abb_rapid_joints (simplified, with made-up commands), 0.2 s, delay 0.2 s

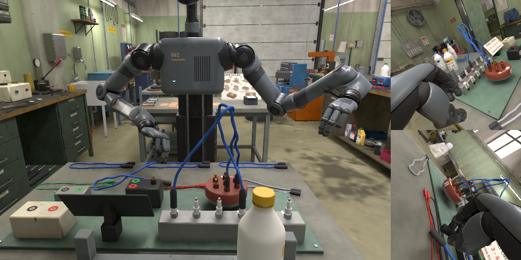R joints -22 55 -43 133 -20 -21 21, 373 -102 91, 49 8 -87, 49 80 36, 5, tips 16 35 123, 25 59 125, 6 55 124, -14 43 56. L joints -9 35 44 108 91 -92 -37, 422 470 222, 17 -39 -90, -82 45 -35, 24, tips 17 -27 124, 25 -67 124, 6 -67 124, -13 -40 67. Torso joints 724. Base. Camera 1281 107 473, -96 -8 -28, -8 100 -1
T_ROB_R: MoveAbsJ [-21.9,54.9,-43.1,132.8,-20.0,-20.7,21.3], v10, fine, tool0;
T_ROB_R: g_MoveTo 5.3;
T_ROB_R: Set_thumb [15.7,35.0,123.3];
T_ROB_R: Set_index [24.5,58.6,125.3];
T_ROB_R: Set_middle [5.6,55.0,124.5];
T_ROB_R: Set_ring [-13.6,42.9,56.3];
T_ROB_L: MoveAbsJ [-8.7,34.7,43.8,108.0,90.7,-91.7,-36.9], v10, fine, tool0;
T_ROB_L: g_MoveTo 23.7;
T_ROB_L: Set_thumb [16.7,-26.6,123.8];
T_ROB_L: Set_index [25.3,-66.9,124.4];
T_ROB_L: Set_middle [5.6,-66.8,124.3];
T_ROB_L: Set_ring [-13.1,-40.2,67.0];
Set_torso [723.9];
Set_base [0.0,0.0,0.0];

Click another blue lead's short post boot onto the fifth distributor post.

T_ROB_R: MoveAbsJ [-10.8,52.8,-44.7,122.2,-20.7,-6.8,15.6], v300, fine, tool0;
T_ROB_R: g_MoveTo 0.0;
T_ROB_R: Set_thumb [19.7,61.2,113.3];
T_ROB_R: Set_index [23.5,42.0,118.8];
T_ROB_R: Set_middle [5.6,42.5,117.9];
T_ROB_R: Set_ring [-13.5,43.3,55.7];
T_ROB_L: MoveAbsJ [-8.6,34.7,43.8,107.9,90.7,-91.7,-36.9], v10, fine, tool0;
T_ROB_L: Set_thumb [16.8,-26.7,124.0];
T_ROB_L: Set_index [25.2,-67.3,124.4];
T_ROB_L: Set_middle [5.6,-67.0,124.3];
T_ROB_L: Set_ring [-13.1,-40.2,67.2];
